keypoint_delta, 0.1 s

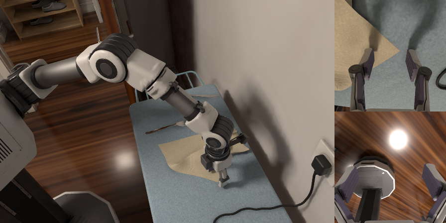R -237 802 -82, 0 100 0, -51 0 -86, 96. L 65 796 444, 0 100 0, 47 0 -88, 51. Camera 1701, -8 74 67, 99 11 0

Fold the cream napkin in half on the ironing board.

R500500500 L501513500498501502497500501
